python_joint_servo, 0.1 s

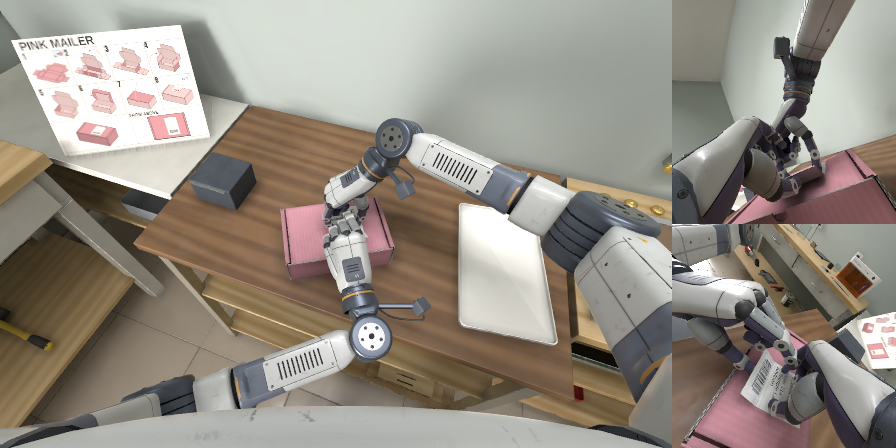R joints 61 23 -73 75 96 -68 -58, 532 -19 86, -7 -2 -100, -17 98 -1, 27, tips 15 17 124, 15 76 125, 6 43 75, -10 40 66, -22 39 59. L joints 14 7 -71 92 97 82 -84, 493 -26 117, 88 12 -47, -44 -18 -88, 32, tips 15 -14 124, 15 -78 126, 6 -43 74, -10 -40 66, -22 -39 60. Torso joints 776. Base. Head 0 55. Camera 123 0 657, 58 0 -81, 0 -100 0
right.servo_j([1.065, 0.407, -1.282, 1.307, 1.678, -1.195, -1.005])
right.gripper.move(0.027)
right.move_thumb(0.015, 0.017, 0.124)
right.move_index(0.015, 0.076, 0.125)
right.move_middle(0.006, 0.043, 0.075)
right.move_ring(-0.010, 0.040, 0.066)
right.move_little(-0.022, 0.039, 0.059)
left.servo_j([0.251, 0.114, -1.234, 1.612, 1.690, 1.440, -1.462])
left.gripper.move(0.032)
left.move_thumb(0.015, -0.014, 0.124)
left.move_index(0.015, -0.078, 0.126)
left.move_middle(0.006, -0.043, 0.074)
left.move_ring(-0.010, -0.040, 0.066)
left.move_little(-0.022, -0.039, 0.060)
torso.move(0.776)
base.move(0.000, 0.000, 0.000)
head.move(-0.001, 0.951)

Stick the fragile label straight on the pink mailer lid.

right.servo_j([1.058, 0.403, -1.283, 1.295, 1.675, -1.191, -1.015])
right.move_index(0.015, 0.077, 0.126)
right.move_little(-0.021, 0.040, 0.059)
left.servo_j([0.251, 0.114, -1.234, 1.612, 1.691, 1.440, -1.463])
left.gripper.move(0.031)
left.move_middle(0.007, -0.043, 0.074)
left.move_little(-0.021, -0.039, 0.059)
